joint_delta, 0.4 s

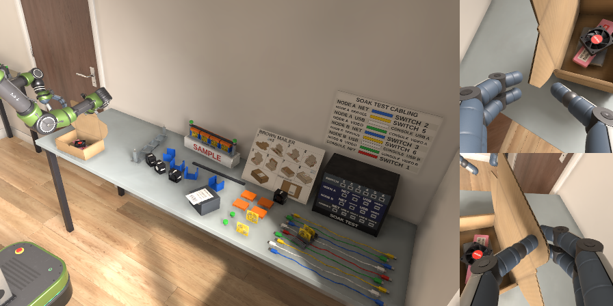R joints 4 22 75 47 -104 -4, 669 -83 266, 55 66 -52, 83 -34 45, 0, tips 0 -6 144, 12 9 146, -12 8 146. L joints 7 26 67 32 -109 -4, 660 166 202, 46 -48 -75, -89 -26 -37, 34, tips 0 26 145, 12 -25 146, -12 -25 147. Torso joints 797. Base. Camera -553 -1536 1143, 77 35 -54, 46 -89 7

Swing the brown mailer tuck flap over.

R505422562420608214500t500520489i500482491m500482491 L500503494499502499501t500500500i500500500m500500500
